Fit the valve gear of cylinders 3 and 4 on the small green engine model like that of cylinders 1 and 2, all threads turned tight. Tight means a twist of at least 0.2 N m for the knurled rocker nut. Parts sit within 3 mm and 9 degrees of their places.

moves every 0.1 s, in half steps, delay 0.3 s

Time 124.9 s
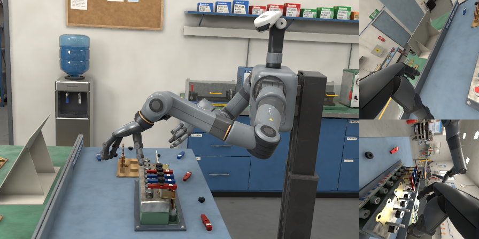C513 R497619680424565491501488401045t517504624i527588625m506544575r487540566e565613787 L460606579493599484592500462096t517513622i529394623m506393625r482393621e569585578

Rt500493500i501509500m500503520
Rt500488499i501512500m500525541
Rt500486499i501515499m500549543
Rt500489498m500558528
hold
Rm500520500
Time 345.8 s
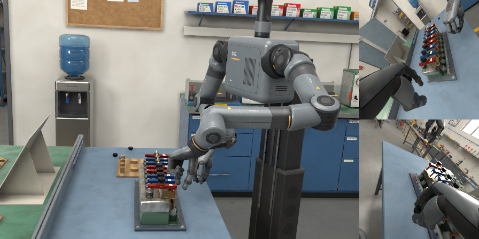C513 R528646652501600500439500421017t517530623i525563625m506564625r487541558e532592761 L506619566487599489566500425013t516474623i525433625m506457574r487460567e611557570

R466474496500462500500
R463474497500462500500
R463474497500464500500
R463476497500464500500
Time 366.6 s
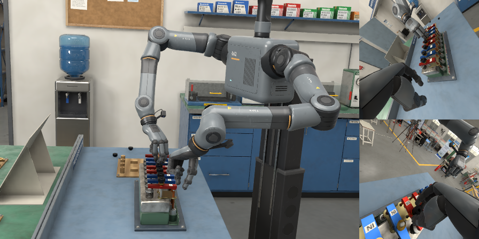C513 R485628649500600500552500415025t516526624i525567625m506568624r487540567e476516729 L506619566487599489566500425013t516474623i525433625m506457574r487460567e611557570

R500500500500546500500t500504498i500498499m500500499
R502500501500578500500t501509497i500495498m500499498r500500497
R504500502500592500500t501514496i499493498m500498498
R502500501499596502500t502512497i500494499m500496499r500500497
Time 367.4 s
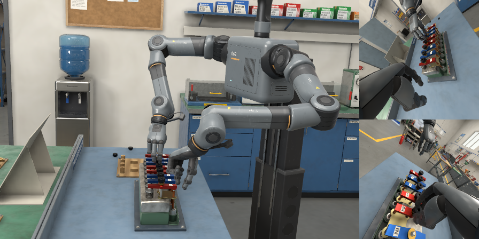C513 R485628649500600500476500403017t516531623i525565625m506565624r487541564e476526744 L506619566487599489566500425013t516474623i525433625m506457574r487460567e611557570

R499500497499598502500
R499500497501596503500i499493498r500501497e510558440
R499500497502596501500
R499500497502596501500e522558435
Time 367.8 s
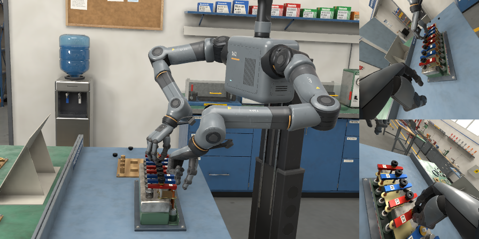C513 R485628649500600500418500443017t516531623i525565625m506564624r487541560e478538742 L506619566487599489566500425013t516474623i525433625m506457574r487460567e611557570

R499500497500596500500i500494498m500497499r500501499
R498500499499596502500e531556442
R498500499502596501500
R498500499502588501500e534542450
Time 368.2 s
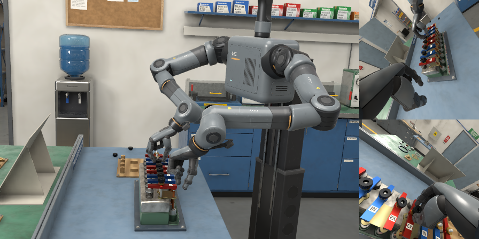C513 R485627649500600500401500511017t516531623i525564625m506564624r487542557e481551730 L506619566487599489566500425013t516474623i525433625m506457574r487460567e611557570

R498500499502554501500
R498500499500520500500
hold
Rt504511497
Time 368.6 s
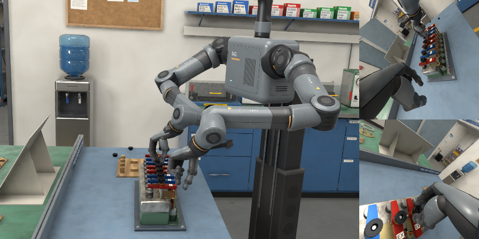C513 R485627648500600501429499570017t516530623i525564624m506564624r486542557e488562718 L506619566487599489566500425013t516474623i525433625m506457574r487460567e611557570

Rt503509498i500496499m500498499
Rt501503500i500499500m500499500
R499500502500496500500t499500500i500501500m500501500
R499500502500494500500t499499500i500501500m500502500
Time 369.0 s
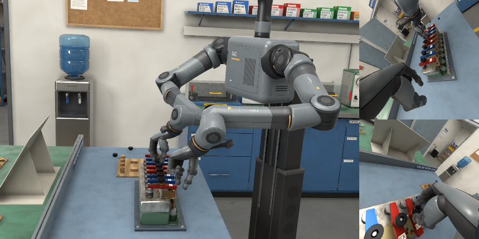C513 R485627648500600500431500573017t516530623i525564624m506564624r486542557e489563717 L506619566487599489566500425013t516474623i525433625m506457574r487460567e611557570

R500500500500488500500t500498500i500502500m500502500
R500500500500458500500i500502500m500503500e480474517
R500500500500422500500m500501500
R501500503500406500500e463444546
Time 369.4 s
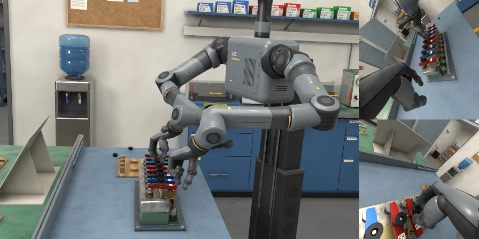C513 R485627648500600500429500570020t516528624i525566625m506565624r486542557e489563717 L506619566487599489566500425013t516474623i525433625m506457574r487460567e611557570

R503500504500404500500
R501498503500404500500i500499500e471440557
R501500503498404499500
R501500503498404499500e482438563
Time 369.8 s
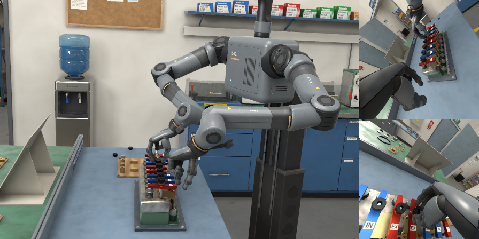C513 R485628648499600501402499521023t516527624i525568625m506567624r486542557e483555724 L506619566487599489566500425013t516474623i525433625m506457574r487460567e611557570

R501500503501404498500
R500498500501404498500t500499500i500501500m500501500r500499504
R500500500498404499500e496448543
R499500502498402499500r500499504
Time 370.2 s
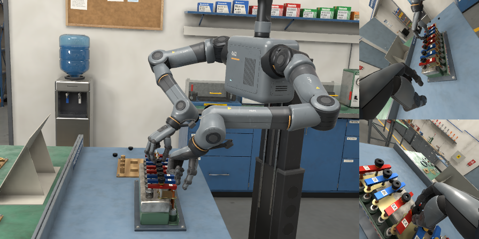C513 R485628649499600501413500451023t516527624i525567625m506566624r486542557e478542736 L506619566487599489566500425013t516474623i525433625m506457574r487460567e611557570

R497498501499402497500r500499504
R496498500499404497500t501499500r500499504
R498498499501404498500r500499504
R499498497501404498500
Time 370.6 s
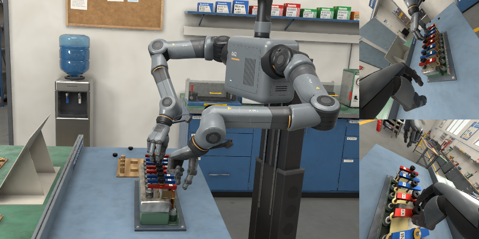C513 R485628649499600501467500405025t516526624i525568625m506567624r487541561e477531745 L506619566487599489566500425013t516474623i525433625m506457574r487460567e611557570

R496498498501410498500r500500501e500464424
R498500499501444498500m500501501
R497500501501480498500
hold
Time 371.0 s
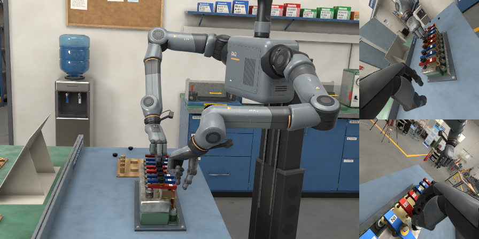C513 R485628649499600500537500407025t517526624i525568625m506567624r487540565e476517734 L506619566487599489566500425013t516474623i525433625m506457574r487460567e611557570

R500500500500500500500
Rt500504500i500497500m500497500r500500501
R501500498500502500500t500506500i500495500m500495500
R501500498500504500500m500494500r500500501
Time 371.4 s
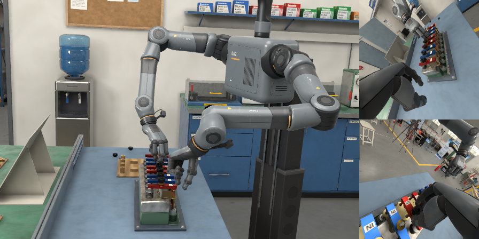C513 R485628649500600500552500415026t517526624i525568625m506568625r487540565e476516729 L506619566487599489566500425013t516474623i525433625m506457574r487460567e611557570

R500500500500506500500t500502499i500499499m500499499
R499500502500516500500t501506498i500498499m500498498r500500499
R499502502500546500500t501511497i500496499m500497498r500500497
R500500500500578500500t501511497i500495499m500495498
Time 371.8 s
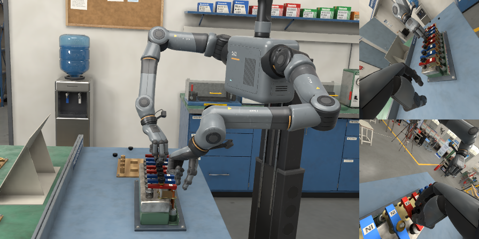C513 R485628649500600500551500414020t517528624i525565625m506564625r487540566e476516729 L506619566487599489566500425013t516474623i525433625m506457574r487460567e611557570

R502500501500594500500t501511497i500494499r500500497
R502500501499596502500m500495499r500500497
R501500498499594502500r500500497
R501500498500596500500r500500497
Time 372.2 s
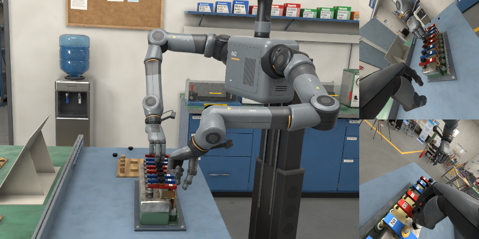C513 R485628649500600500511500401017t516530623i525565625m506564624r487540564e476519737 L506619566487599489566500425013t516474623i525433625m506457574r487460567e611557570

R501500498500596500500e505558485
R499502497499596502500t503510497r500501497
R499502497501596503500e505556449
R498500499501596503500
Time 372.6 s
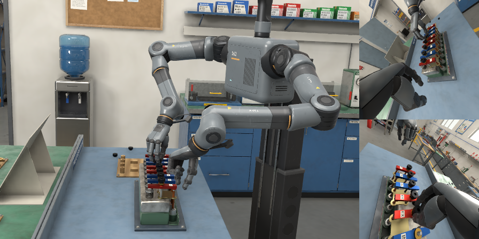C513 R485628649501600500443501418017t516531623i525565625m506564625r487540560e477533746 L506619566487599489566500425013t516474623i525433625m506457574r487460567e611557570

R499500497502596501500r500501499e514556436
R499500497502596501500
R499500497501594503500e527558437
R498500499499596502500
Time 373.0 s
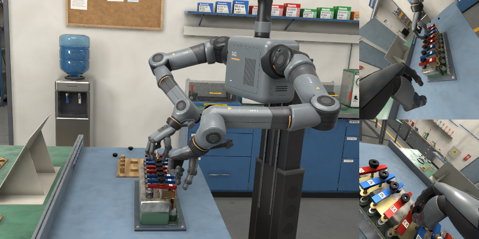C513 R485628649500600500403500476017t517530623i525564625m506563624r487541558e479545736 L506619566487599489566500425013t516474623i525433625m506457574r487460567e611557570

R498500499500596500500e538554447
R498500499502590501500e534540450
R498500499502554501500
hold
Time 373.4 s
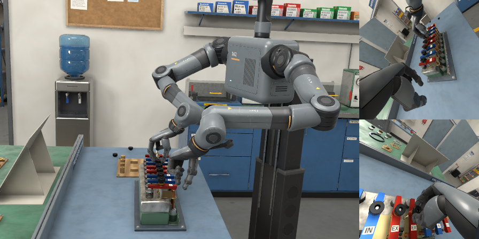C513 R485628649500600499411500546017t517530623i525564625m506563624r487542557e484558724 L506619566487599489566500425013t516474623i525433625m506457574r487460567e611557570

R500500500500502500500
hold
Rt501508498i500496499m500497499r500501499
R500500500500498500500t500503500i500499500m500499500r500501500
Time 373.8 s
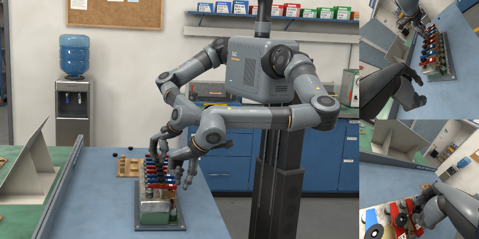C513 R485628648500600501431499573017t517530623i525564625m506563624r487542557e489563717 L506619566487599489566500425013t516474623i525433625m506457574r487460567e611557570

Rt500499500i500501500m500501500r500499500
R500500500500496500500t500499500i500501500m500501500r500499501
R500500500500488500500t500498500i500502500m500502500
R500500500500456500500t500498500i500502500m500502500e479472521
R499500502500422500500i500502500m500502500
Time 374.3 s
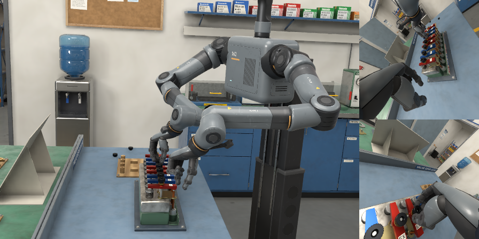C513 R485628648499600501431499572019t517529624i525565625m506564625r486542557e489563717 L506619566487599489566500425013t516474623i525433625m506457574r487460567e611557570

R499500502500406500500
R501500503500404500500m500502500r500500502e466442555
R501500503499404497500r500499505
R501500503499404497500r500499505e476436562
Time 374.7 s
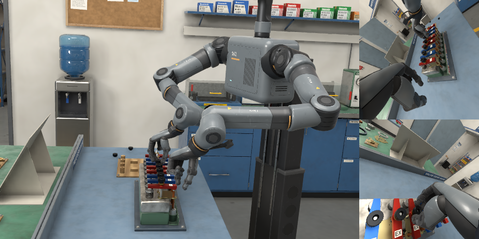C513 R485628648499600501411499547023t517527623i525567625m506566625r487542558e485558721 L506619566487599489566500425013t516474623i525433625m506457574r487460567e611557570

R501500503500404500500r500499505
R501498503500404500500t500499500r500499504e488442559
R499500502499404497500r500500503
R497500501499404497500r500500502e495444540
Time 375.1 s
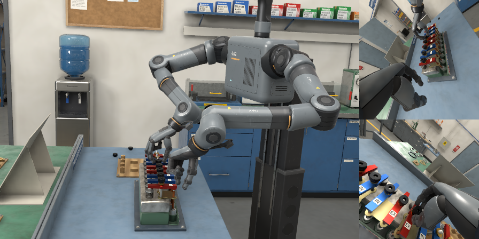C513 R485628649500600501403500476025t517527623i525568625m506568625r487541562e479545733 L506619566487599489566500425013t516474623i525433625m506457574r487460567e611557570

R497500501498406499500
R497498501498404499500r500500501
R497498501499406497500
R496498498501404498500
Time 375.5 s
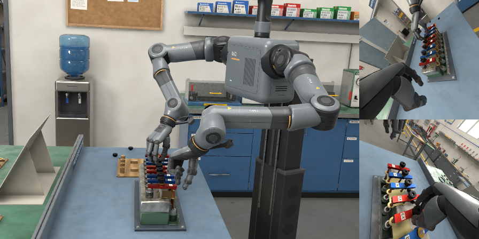C513 R485628649500600501443501418026t516526623i525568625m506568625r487540566e477533744 L506619566487599489566500425013t516474623i525433625m506457574r487460567e611557570

R497498496501404498500
R495498497501410498500e500464420
R498500499501444498500
hold
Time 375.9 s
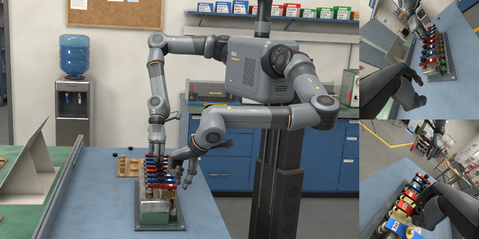C513 R485628650499600500512501401026t517526623i525568625m506568625r487540567e476521739 L506619566487599489566500425013t516474623i525433625m506457574r487460567e611557570

hold
hold
Rm500501500
hold
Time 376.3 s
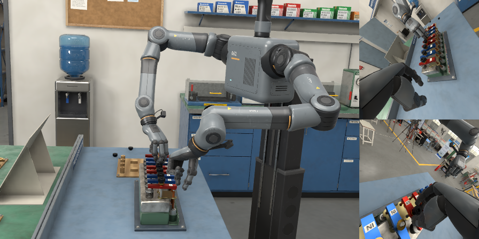C513 R485628649500600500553500415025t517526623i525568625m506567624r487540567e476516729 L506619566487599489566500425013t516474623i525433625m506457574r487460567e611557570

R500500496500500500500
R498500495
hold
Rm500502501
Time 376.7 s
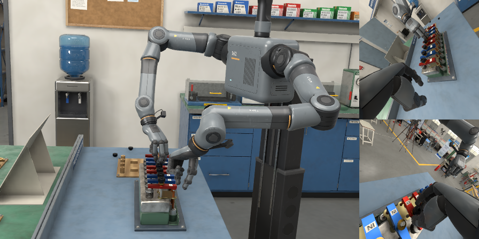C513 R485628649500600500552500415026t517526623i525568625m506567624r487540567e476516729 L506619566487599489566500425013t516474623i525433625m506457574r487460567e611557570

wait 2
Rt500505500i499494499m500496500
R500502500500502500500i499494500
R500504500500508500500i499494500m500495500
R500502500502516501500t501501500i500499500m500501500
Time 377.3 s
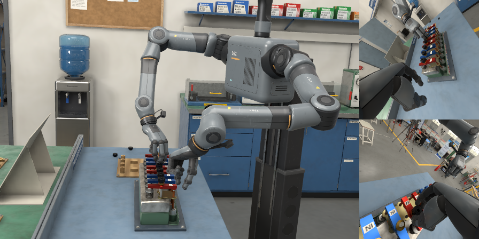C513 R485628649500600500552500415026t517526623i525568625m506567624r487540567e476516729 L506619566487599489566500425013t516474623i525433625m506457574r487460567e611557570

R500502500502546501500t501506499i500498499m500500499r500500499
R500504500500578500500t502510497i500496498m500498498r500500497
R502504501500594500500t502513496i500495498m500497499
R502502501500598500500i500494499m500496500r500500497
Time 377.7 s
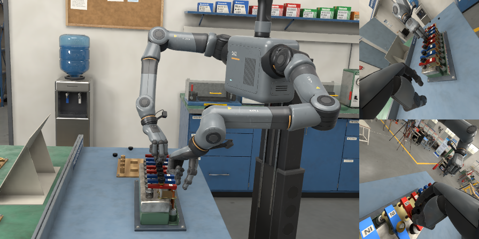C513 R485628649500600500547500412019t516528624i525564625m506564625r487540567e476517730 L506619566487599489566500425013t516474623i525433625m506457574r487460567e611557570

R503500499500598500500i499493498r500500497
R502500496500596500500r500500497e507564513
R502502496499596502500r500500497
R502502496499598502500e505558469
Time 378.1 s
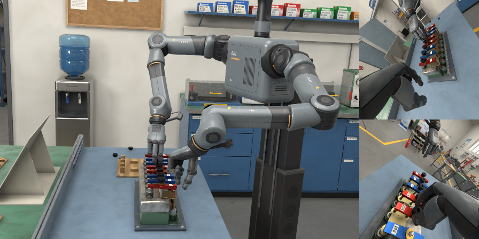C513 R485628649500600501485501401017t516530623i525565625m506563624r487540564e476526743 L506619566487599489566500425013t516474623i525433625m506457574r487460567e611557570

R502500496500598500500r500501497
R502502496500596500500e512560441
R502502496499596502500
R500500496501596503500r500501498e522558435
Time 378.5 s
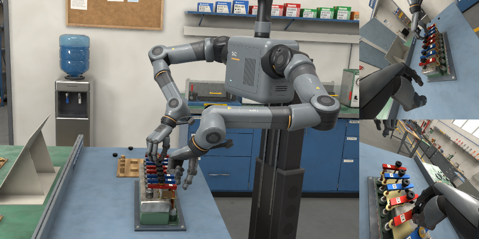C513 R485628649500600500423500436017t516529623i525564624m506562624r487540560e478539742 L506619566487599489566500425013t516474623i525433625m506457574r487460567e611557570

R500500496502598501500
R500500496500598500500e534558441
R500502496500598500500
R499502497500590500500e535542448
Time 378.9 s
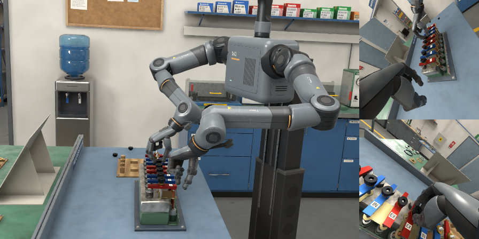C513 R485628649500600500400500502017t516529623i525563624m506562624r487542558e481551730 L506619566487599489566500425013t516474623i525433625m506457574r487460567e611557570

R499500497500556500500
R499500497500520500500
Rt504511497m500496498r500501500
hold
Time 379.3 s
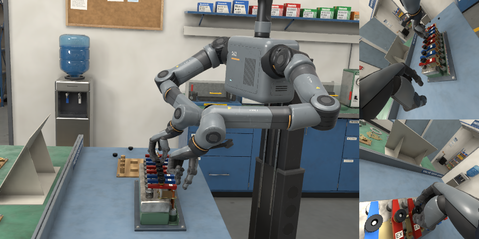C513 R485628648500600500425500566017t515530623i525564624m506563624r487542556e488563718 L506619566487599489566500425013t516474623i525433625m506457574r487460567e611557570

Rt503509498i500495499m500497499
Rt500503499i500498499m500499500r500499500
R500500496500498500500t499500500i500501500m500501501
R499500497500496500500t499499500i500501500m500502500
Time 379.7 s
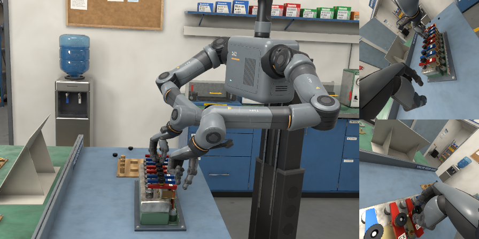C513 R485628648500600500431500572017t516530623i525564624m506563624r486543556e489563717 L506619566487599489566500425013t516474623i525433625m506457574r487460567e611557570

R499500497500488500500t500498500i500502500m500502500
R499500497500456500500t500498500m500502500
R500500500500422500500m500501500e466456537
R502500501500408500500t499500500
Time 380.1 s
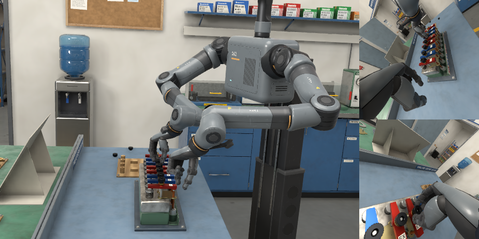C513 R485628648500600501430499571020t515528623i525565625m506564625r487542556e489563717 L506619566487599489566500425013t516474623i525433625m506457574r487460567e611557570

R501500503498404499500t500501500e466442555
R501500503498404499500t501500500m500501500r500500502
R501500503500404500500t501500500e475436559
R501500503500404500500
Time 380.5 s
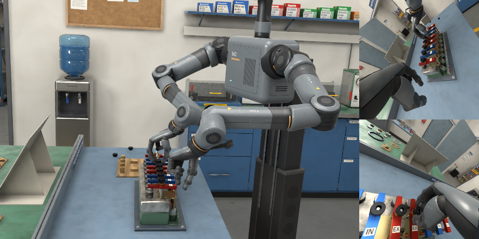C513 R485628648499600501405499530023t515527623i525567624m506566625r487542556e483556723 L506619566487599489566500425013t516474623i525433625m506457574r487460567e611557570

R499500502499404497500
R499500502499404497500e493444555
R499498502498404499500r500499502
R497500501498404499500r500499503e496442522
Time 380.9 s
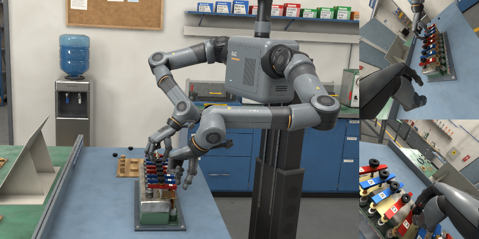C513 R485628648499600501409499459024t516527623i525567624m506567625r487542558e478543736 L506619566487599489566500425013t516474623i525433625m506457574r487460567e611557570

R497500501501406498500t500499500i500501500r500499505
R496498500501404498500r500499505
R496498498499404497500t501499501r500499505
R495498497499406497500
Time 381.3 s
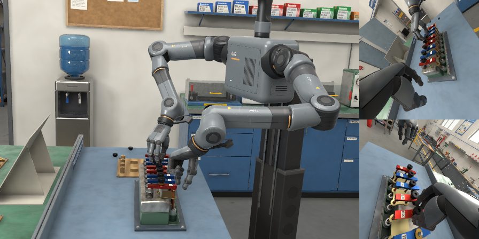C513 R485628649499600500459500409024t516527623i525567624m506567625r487541560e477531744 L506619566487599489566500425013t516474623i525433625m506457574r487460567e611557570

R496498498501412498500m500501500r500500502
R501500498501444498500m500503501
Rm500504501
R501502498
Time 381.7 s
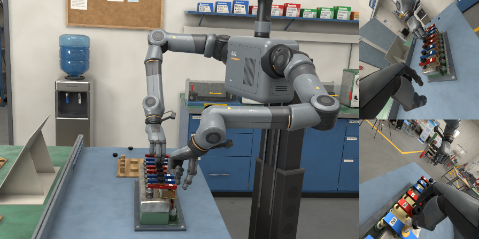C513 R485628649499600500530500404024t517526624i525568624m506565624r487540566e476518735 L506619566487599489566500425013t516474623i525433625m506457574r487460567e611557570

hold
Rt500504499i500498500m500499500
Rt500506499i500496500m500496500
R500502496502502501500t500506500i500496500
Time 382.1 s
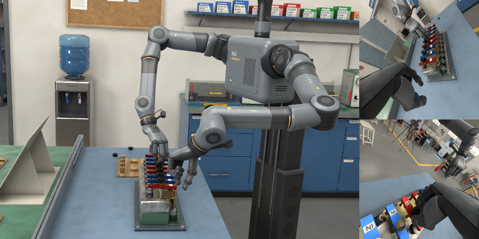C513 R485628649500600500553500415025t517526624i525568624m506566624r487540567e476515728 L506619566487599489566500425013t516474623i525433625m506457574r487460567e611557570

R499502497502508501500t500501500i500496500m500498500
R498502499500518500500t500503499i500499500
R498504499500548500500t501508498i500498499m500498499r500500498
R499504497500578500500t501512496i500497498m500496498r500500497
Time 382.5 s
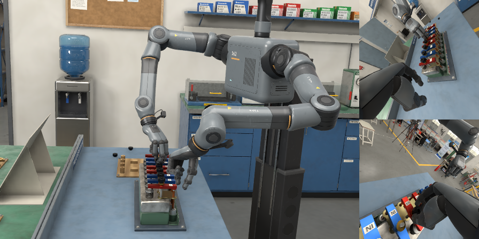C513 R485628649500600500552500415020t517529624i525565625m506565625r487540567e476515728 L506619566487599489566500425013t516474623i525433625m506457574r487460567e611557570

R499502497500594500500t502512497e501558574
R501502498500598500500t502512497i500496499m500496499r500500497
R499500497500600500500r500500497
R499500497500598500500e508564511
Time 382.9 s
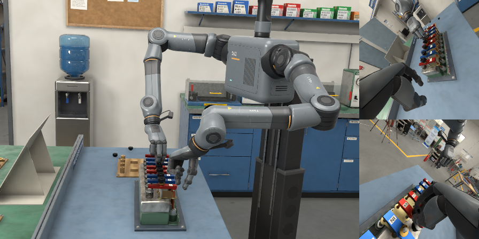C513 R485628649500600500521500402018t516529623i525564624m506563624r487540565e476519736 L506619566487599489566500425013t516474623i525433625m506457574r487460567e611557570

R500502496499598502500i500495499r500500497
R499502497499600502500e505560467
R499500497500598500500
R497502496500596500500r500501498e511558443
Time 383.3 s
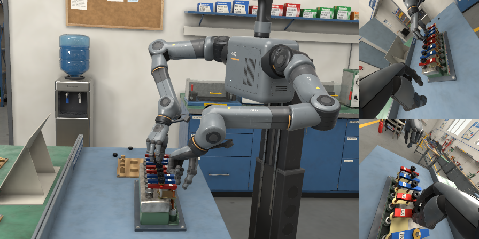C513 R485628649501600500452501412017t516531623i525564624m506564624r487540561e477533745 L506619566487599489566500425013t516474623i525433625m506457574r487460567e611557570

R497502496502598501500
R499502497501598503500e522560433
R499502497501598503500t503511497r500501499
R496500498500598500500
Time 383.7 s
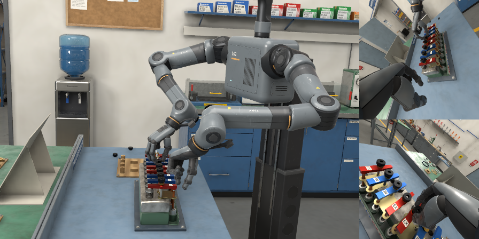C513 R485628648501600500406501466017t516530623i525564624m506563624r487540559e479545736 L506619566487599489566500425013t516474623i525433625m506457574r487460567e611557570

R496500498500600500500e539556445
R498502499502592501500r500501499e533538447
R498500499502558501500
R498500499500522500500
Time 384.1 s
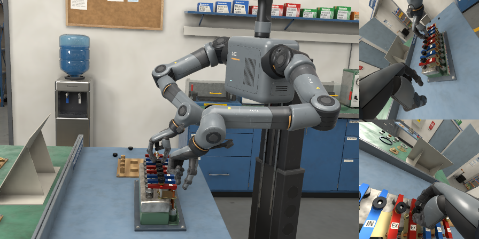C513 R485628648500600500407500536017t516530623i525564624m506564624r487542557e485558724 L506619566487599489566500425013t516474623i525433625m506457574r487460567e611557570

hold
hold
Rt501505499i500497500m500497499
R498502499502498501500t499500500i500499500m500500501
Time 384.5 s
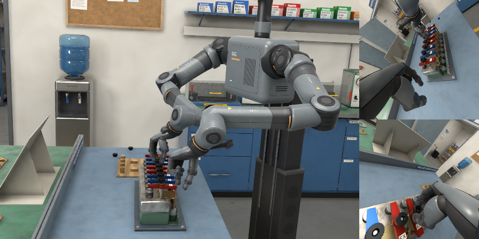C513 R485628648500600500431500572017t517531623i525564624m506564624r486543557e489564717 L506619566487599489566500425013t516474623i525433625m506457574r487460567e611557570

R498502499500496500500t500499500i500501500m500501500
R500500500500488500500t500499500i500502500m500502500
R500500500500456500500t501498500i500503500m500503500e479474519
R500502500500424500500m500502500
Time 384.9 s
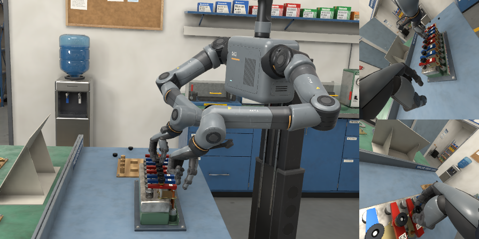C513 R485628648500600501430499572018t516530623i525564625m506564625r486543556e489564717 L506619566487599489566500425013t516474623i525433625m506457574r487460567e611557570

R502500501500408500500i500501500e463446546
R503500504500404500500i500499500
R501500503500402500500t500499500i500499500r500499504e469436558
R501500503501404498500i500500499r500499505
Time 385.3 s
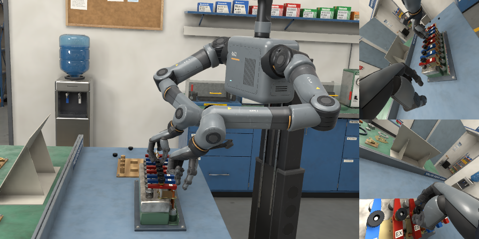C513 R485628648499600501412499547023t517528623i525567625m506567625r486543556e485559721 L506619566487599489566500425013t516474623i525433625m506457574r487460567e611557570

R499498502499404497500i500501500r500499505
R499500502499406497500m500501500r500499504e488444559
R499500502498404499500r500499504
R499498502498404499500e495444540
